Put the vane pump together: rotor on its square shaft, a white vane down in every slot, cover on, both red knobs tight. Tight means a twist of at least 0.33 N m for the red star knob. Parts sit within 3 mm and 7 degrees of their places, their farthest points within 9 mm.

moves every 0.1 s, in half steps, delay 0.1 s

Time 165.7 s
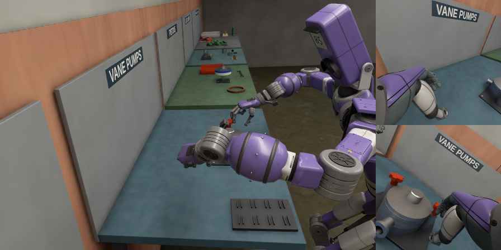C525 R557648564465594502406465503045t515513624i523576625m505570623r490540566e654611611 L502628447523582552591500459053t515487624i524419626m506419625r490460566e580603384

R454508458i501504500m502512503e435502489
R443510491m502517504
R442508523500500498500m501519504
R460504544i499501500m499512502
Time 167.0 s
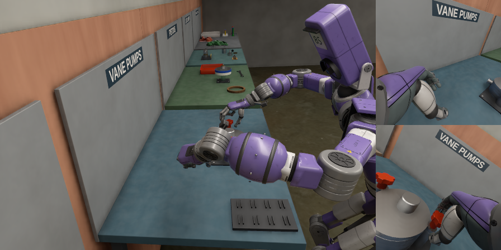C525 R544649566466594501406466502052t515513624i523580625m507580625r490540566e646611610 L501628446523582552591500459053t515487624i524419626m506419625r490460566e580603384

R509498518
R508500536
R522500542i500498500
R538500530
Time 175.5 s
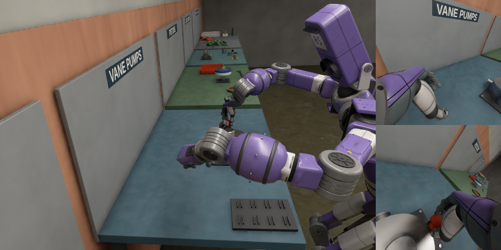C525 R543647566499600500465500594032t514523624i523569625m506570625r490542556e610598591 L501628446523582552591500459053t515487624i524419626m506419625r490460566e580603384

hold
Rt503523494i499490498m500489497
Rt499500500i500499500m500499500
Rt500499500i500501500m500501500
Rt500499500i500502500m500501500
Rt500500499i500502500m500502500
Rt500499500i500503500m500503500
Rt501492500i500508500m500509500r500499504
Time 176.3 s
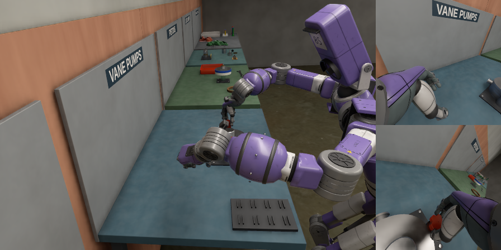C525 R543647566500600500465500594038t513519624i524572625m506573625r490542556e610598591 L501628446523582552591500459053t515487624i524419626m506419625r490460566e580603384

Rt501491500i500508500r500499505
Rt501495500i500505500m500504500r500499505
Ri500502500m500501500r500499505
Rt501502500r500499505
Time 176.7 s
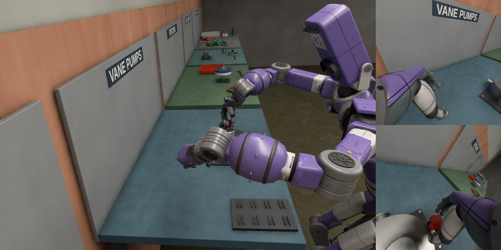C525 R543647566500600500465500594053t514511624i524580625m506580625r490541561e610598591 L501628446523582552591500459053t515487624i524419626m506419625r490460566e580603384

hold
hold
R500500500500470500500
R500500500500436500500
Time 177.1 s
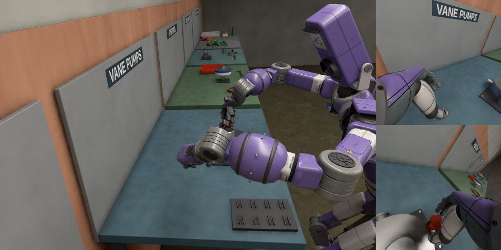C525 R543647566500600500464500593052t515513624i524580625m506580625r490540566e611598592 L501628446523582552591500459053t515487624i524419626m506419625r490460566e580603384

R502500500500410500500
R502500500500400500500
R502500498498394500500e575504547
R500500498498396500500t500503500i500497500m500497500
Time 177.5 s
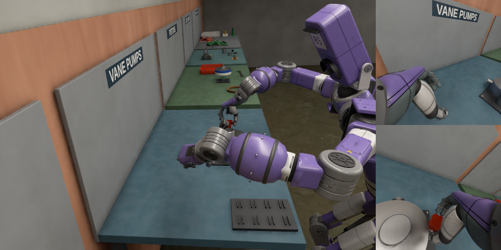C525 R543647566500600500415500553052t515513624i524580625m506580625r490540566e625599602 L501628446523582552591500459053t515487624i524419626m506419625r490460566e580603384

R500498500500416502500t500505500i500495500m500495500
R502500502500442502500i500495500m500495500
R502500502498456502500t500504500i500498500m500498500
R502500502498462500500t501516497i499493499m500493498r500500498
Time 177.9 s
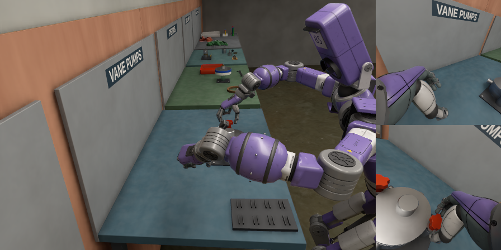C525 R543647566500600501400500503043t515517624i524575625m506576625r490540566e632600605 L501628446523582552591500459053t515487624i524419626m506419625r490460566e580602384

R500498502498476500500t500502500i500499500m500498500r500500501
Rt499498500i500501500m500501500r500500501
Rm500502501
Ri500498500m500498500
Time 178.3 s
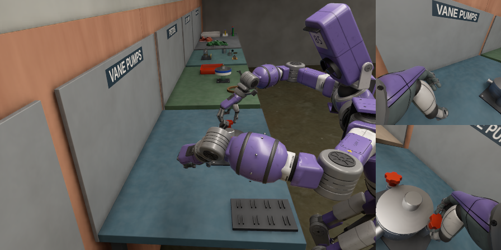C525 R543647566500600500401500489039t516519624i524574625m506574625r490540566e633601606 L501628446523582552591500459053t515487624i524419626m506419625r490460566e580602384

Ri500496500m500496500
Ri500496500m500495500
Ri500496500m500495500
Rt501515498i499494499m500494498r500500499
Rt503531491i498486496m500487494r500500497
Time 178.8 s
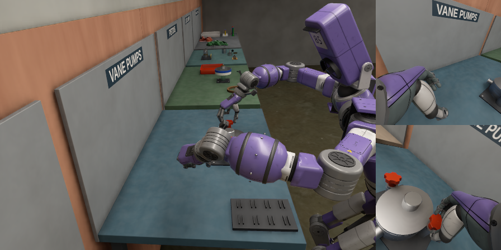C525 R543647566500600500401500489037t515519624i524571625m506571626r490540566e633601606 L501628446523582552591500459053t515487624i524419626m506419625r490460566e580602384

Rt505542483i498480493m499481491
Rt505540484r500500497
Rt505541483i497478493m499479492r500500497
Ri497478493
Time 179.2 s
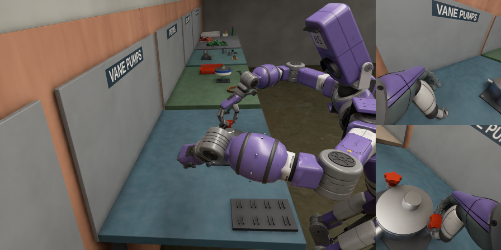C525 R543647566500600500401500489032t515523624i524570625m505570624r490540563e633601606 L501628446523582552591500459053t515487624i524419626m506419625r490460566e580602384

Rr500500497
R500500500502504500500
R500500500502520500500r500501497
R500500498500542500500
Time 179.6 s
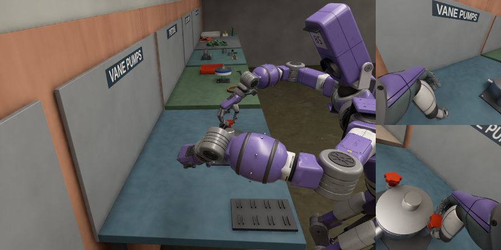C525 R543647566500600500400500491032t515523624i524570625m505569625r490540559e633600606 L501628446523582552591500459053t515487624i524419626m506419625r490460566e580602384

R500502498500566500500
R500502498500580500500t504540483r500501498
R500502498500588500500e446484471
R500502498500590500500
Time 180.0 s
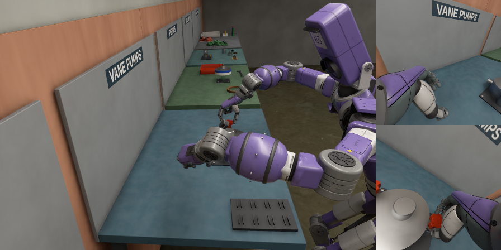C525 R543647566500600500407500538032t515523624i524570625m505570625r490542557e626598602 L501628446523582552591500459053t515487624i524419626m506419625r490460566e580603384

R498500498502590500500
R498500498500588498500
R498502498500590498500r500501499e434488447
R498502498500590498500e437466439 Le498498500
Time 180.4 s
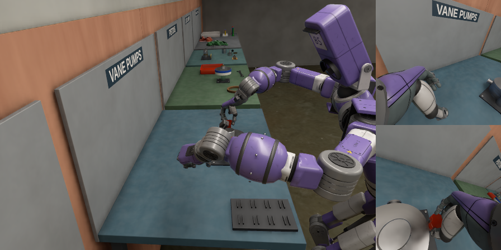C525 R543647566500600499447501585032t514523624i524570625m505570625r490542556e613596593 L501628446523582552591500459053t515487624i524419626m506419625r490460566e580603384

R498502498502590498500e444446432
R498502498502588498500e451444429
R500500500500578500500e460456437
R500500500500562500500t509540483e472468449
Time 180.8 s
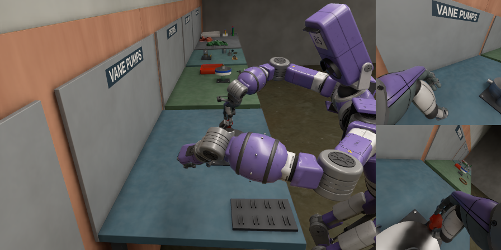C525 R543647566500600500506500600032t510523624i524570625m505571625r490543555e603586580 L501628446523582552591500459053t515487624i524419626m506419625r490460566e580603384

R502500498500538500500
Rt513540483m500477490
hold
hold
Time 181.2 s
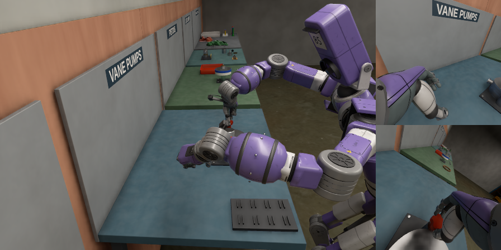C525 R543647566499600501527499596031t508523623i525568625m507571625r490543555e600585576 L501628446523582552591500459053t515487624i524419626m506419625r490460566e580603384

R502500498498520498500t514541483e493490483
R502500498498540498500e483484465
R500500498498550500500t516541482e480488460
R500500498498548500500
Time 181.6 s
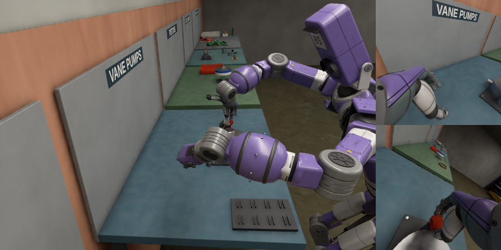C525 R543647566500600501543499590031t509523623i525568625m508572625r490543555e598582571 L501628446523582552591500459053t515487624i524419626m506419625r490460566e580603384

R503500496498532500500
hold
Rt518541482m497475489
hold
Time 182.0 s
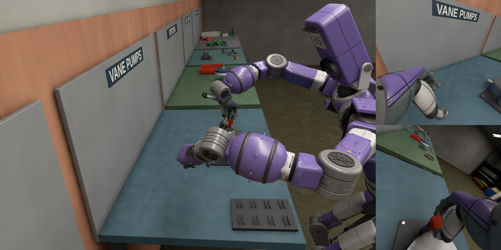C525 R542647566500600501558500582031t509524623i525567625m508572625r490543555e596583569 L501628446523582552591500459053t515487624i524419626m506419625r490460566e580603384

Rt515532489i497485495m497481493
Rt504511498i499495499m499493498
Rt498500500i500501500m501500500
Rt498499500i500501500m501501500
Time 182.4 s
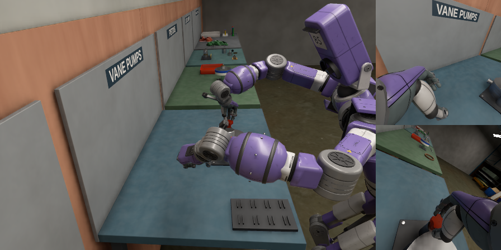C525 R543647566500600501558500582032t511523624i526568625m508573625r490543555e596583569 L501628446523582552591500459053t515487624i524419626m506419625r490460566e580603384

Rt499499500i499502500m500501500
Rt499499500i499502500m500502500
Rt501494500i499505500m500505500r500499502
R500500498500500500500t503490500i499511500m499511499r500499505
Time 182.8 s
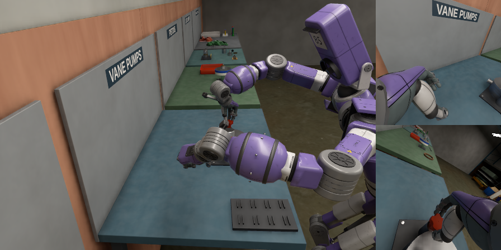C525 R543647566500600500559500581038t509521624i526572625m509575626r490543555e596583569 L501628446523582552591500459053t515487624i524419626m506419625r490460566e580603384

Rt504492500i498512500m498507500r500498508
Rt504497500i498506500m498502500r500498506
Ri499500500m499497500r500499505
Ri500497500
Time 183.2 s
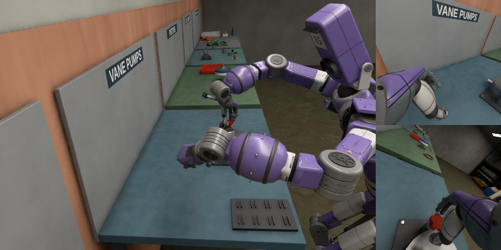C525 R543647566500600500559500581055t514513624i524583625m507583626r490540563e596583569 L501628446523582552591500459053t515487624i524419626m506419625r490460566e580603384

Rr500500502
hold
Rr500500501
R500500500500496500500
R500500500500470500500
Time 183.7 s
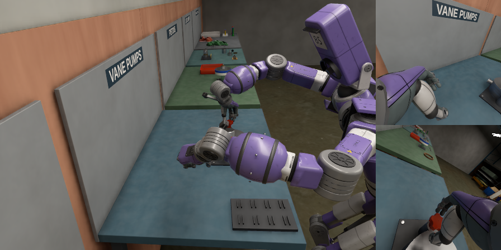C525 R543647566500600500558500581052t514513624i524580625m507581625r490540566e596583569 L501628446523582552591500459053t515487624i524419626m506419625r490460566e580603384

R500500500500442500500
R502500500500418500500
R502500500500404500500
R502500500500396500500e557470558
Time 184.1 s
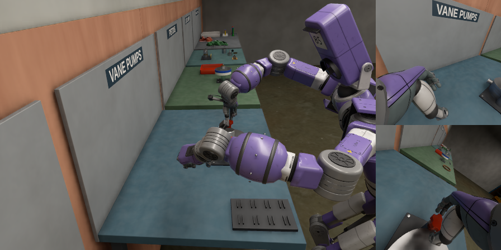C525 R543647566500600500510500600052t514513624i524580625m507581625r490540566e603579576 L501628446523582552591500459053t515487624i524419626m506419625r490460566e580603384

R502500500498396500500
R502500500498396500500e567502572
R502500500498398500500t501503500i500497500m500497500e572522579
R502500500500408502500t501505500i500495500m500495500
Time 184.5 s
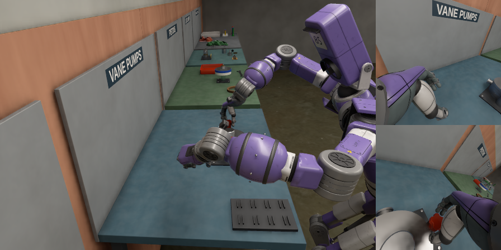C525 R543647566500600500440500580051t514513624i524580625m507580625r490540566e616578590 L501628446523582552591500459053t515487624i524419626m506419625r490460566e580603384

R502500502500424502500i500495500m500495500
R500502502500454500500i500498500m500498500
R500500502500482500500t501515498i499493499m499493498r500500498
Rt500501500i500499500m500499500r500499500
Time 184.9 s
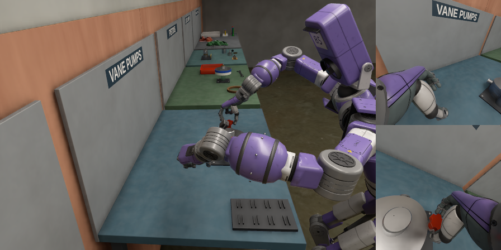C525 R543647566500600500415500553039t515520624i524574625m506574625r490540566e624581597 L501628446523582552591500459053t515487624i524419626m506419625r490460566e580603384

R500500500t500510499i500494499m500494499r500500499
Rt502524494i499488498m500488497r500500497
Rt504539485i498480495m499481493
Rt504539484r500500497
